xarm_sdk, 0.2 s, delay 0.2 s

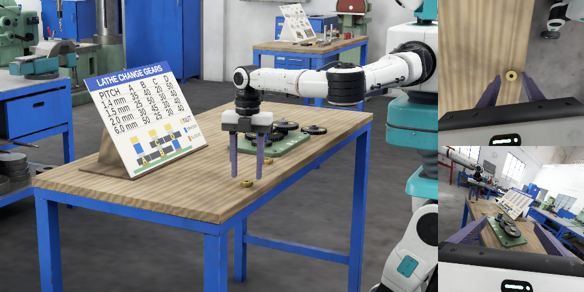R 366 -179 1036, 56 82 -7, 81 -54 22, 128. L 397 465 898, 0 0 -100, -96 -27 0, 56. Base. Camera -395 2007 1441, 48 -84 -26, -87 -50 0
right.set_servo_cartesian([366.2, -178.8, 1035.5, 107.7, -76.7, 128.4])
right.set_gripper_position(850)
left.set_servo_cartesian([396.6, 465.1, 897.5, 179.8, -0.1, -74.5])
left.set_gripper_position(370)
base.move(0.0, 0.0, 0.0)

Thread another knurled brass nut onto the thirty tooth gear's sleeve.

right.set_servo_cartesian([366.1, -178.8, 1035.6, 107.6, -76.7, 128.4])
left.set_servo_cartesian([396.1, 465.8, 874.9, 179.9, -0.1, -74.5])
